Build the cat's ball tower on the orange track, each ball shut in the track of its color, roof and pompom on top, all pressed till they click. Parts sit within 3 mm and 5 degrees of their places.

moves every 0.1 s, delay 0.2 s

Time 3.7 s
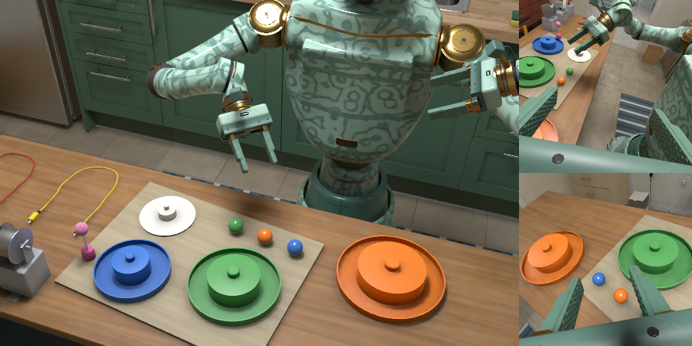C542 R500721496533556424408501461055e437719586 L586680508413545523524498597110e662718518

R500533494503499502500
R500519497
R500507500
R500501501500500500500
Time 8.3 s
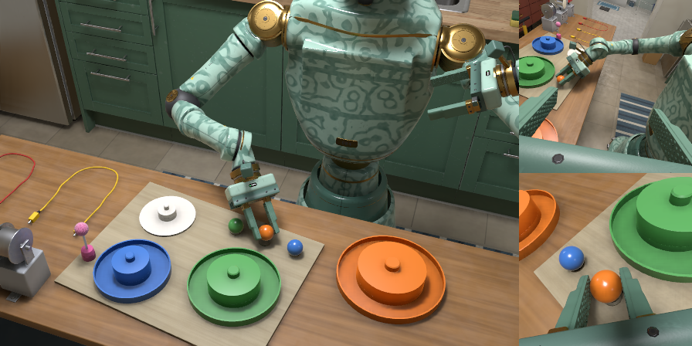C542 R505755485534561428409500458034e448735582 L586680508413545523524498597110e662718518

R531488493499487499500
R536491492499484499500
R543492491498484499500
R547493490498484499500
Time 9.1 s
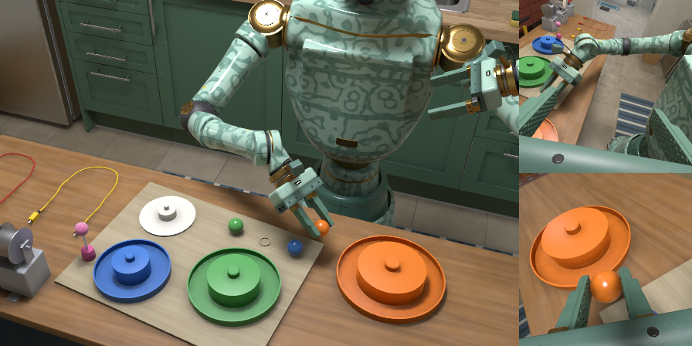C542 R540745476560558445433500426034e464731559 L586680508413545523524498597110e662718518

R522496496499493499500
R511498498
hold
hold
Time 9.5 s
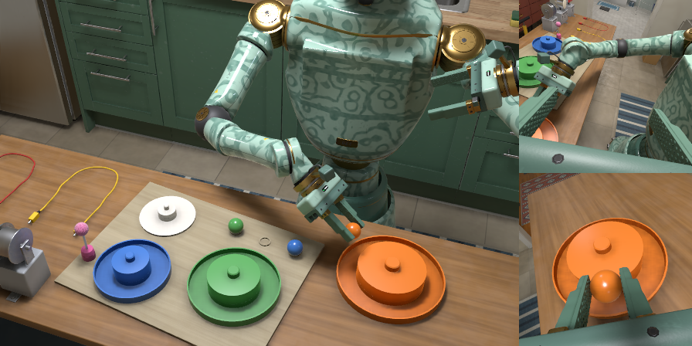C542 R553744473568557454444500417034e471729553 L586680508413545523524498597110e662718518

hold
R500511500
R500522500
R500526500
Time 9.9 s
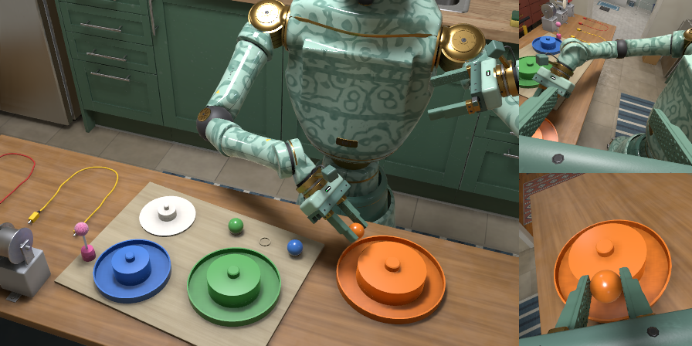C542 R553746473568557454444500417034e472730554 L586680508413544523524498597110e662718518

R499524499
R499521500
R499518500
R500515500
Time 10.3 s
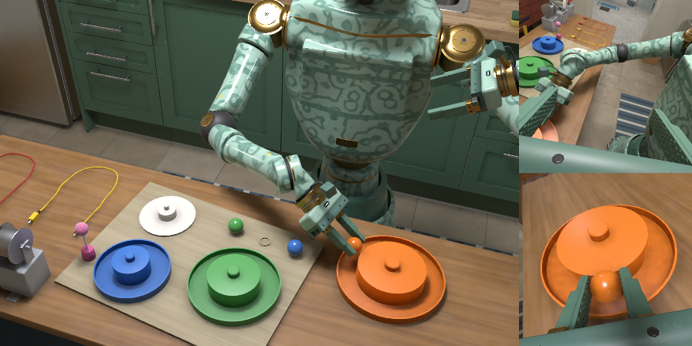C542 R553757473569557454444500417034e473735556 L586680508413544523524498597110e662718518

R500512501
R500507501
R500501500500500500513
hold
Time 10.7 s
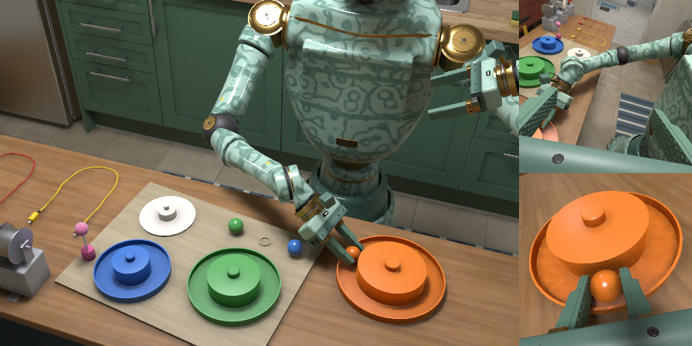C542 R553762473568556454444500417034e474737557 L586680508413544523524498597110e662718518

hold
hold
hold
R500500501
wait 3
R497488503
R491477504
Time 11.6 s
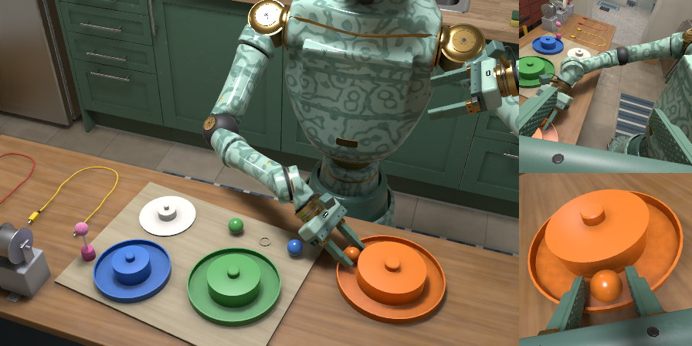C542 R553762473569557454444500417047e474737557 L586680508413544523524498597110e662718518

R478473502
R466475499500501500503
R459479495499506500500
R456484492499512499500e481498513
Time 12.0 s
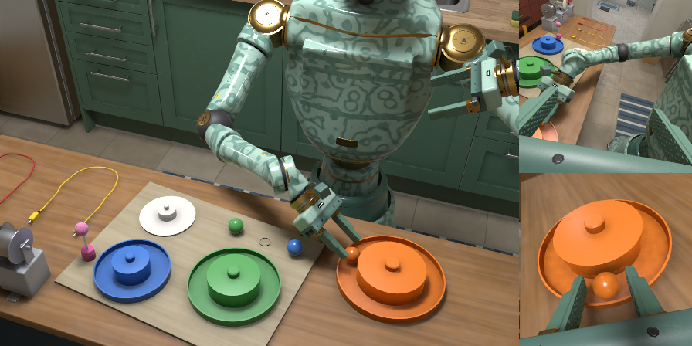C542 R546753474568557454444500417048e467732558 L586680508413544523524498597110e662718518

R453487490499514499500
R451489489499514499500
R449490489499513499500
R449490489500512499500
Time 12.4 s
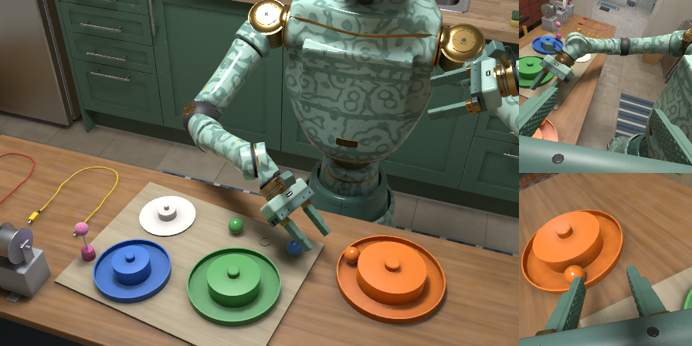C542 R526746470560555442430500428050e458731564 L586680508413544523524498597110e662718518

R450490489500511499500
R450490489499511500500
R451490490499511500500
R454491491499511500500
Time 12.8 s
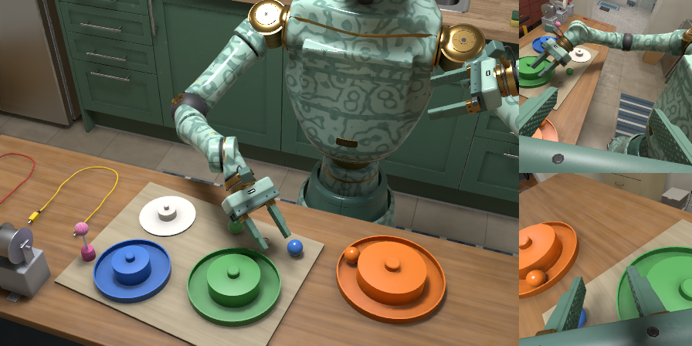C542 R503742464549554432419500442050e452727568 L586680508413544523524498597110e662718518

R464493493499509500500
R476494495499506500500
R488497498
R496499500500501500500
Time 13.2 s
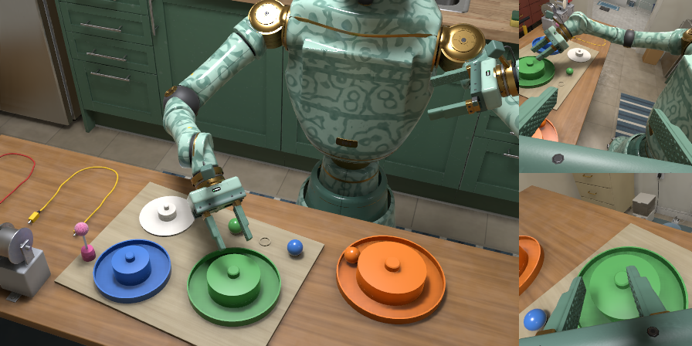C542 R485739461539553425411500454050e448725571 L586680508413544523524498597110e662718518

hold
hold
R504508495
R506516489
